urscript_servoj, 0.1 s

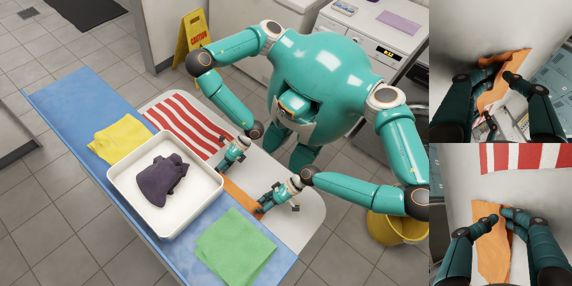R joints 110 35 -113 120 47 -78 -62, 466 -83 850, 61 -16 -78, -79 -13 -59, 5, tips 0 -12 144, 12 9 145, -12 11 146. L joints 91 66 -104 130 -164 51 127, 472 130 848, 62 -30 -72, 78 24 57, 6, tips 0 12 145, 12 -12 146, -12 -11 146. Torso joints 460. Base. Camera 846 239 1809, -41 -37 -83, -70 72 2
servoj([1.9229, 0.6195, -1.9677, 2.0913, 0.8196, -1.3698, -1.0881]) # right
rq_move(245) # right
set_thumb([0.000, -0.012, 0.144]) # right
set_index([0.012, 0.009, 0.145]) # right
set_middle([-0.012, 0.011, 0.146]) # right
servoj([1.5840, 1.1555, -1.8213, 2.2647, -2.8590, 0.8904, 2.2195]) # left
rq_move(243) # left
set_thumb([0.000, 0.012, 0.145]) # left
set_index([0.012, -0.012, 0.146]) # left
set_middle([-0.012, -0.011, 0.146]) # left
set_torso([0.460])
set_base([0.000, 0.000, 0.0000])

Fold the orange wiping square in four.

servoj([1.9245, 0.6190, -1.9657, 2.0936, 0.8212, -1.3717, -1.0873]) # right
rq_move(208) # right
set_thumb([0.000, -0.021, 0.145]) # right
set_index([0.012, 0.020, 0.147]) # right
set_middle([-0.012, 0.017, 0.146]) # right
servoj([1.5868, 1.1556, -1.8197, 2.2669, -2.8545, 0.8915, 2.2181]) # left
rq_move(209) # left
set_thumb([0.000, 0.020, 0.146]) # left
set_index([0.012, -0.018, 0.147]) # left
set_middle([-0.012, -0.018, 0.147]) # left
set_base([0.000, 0.000, -0.0001])
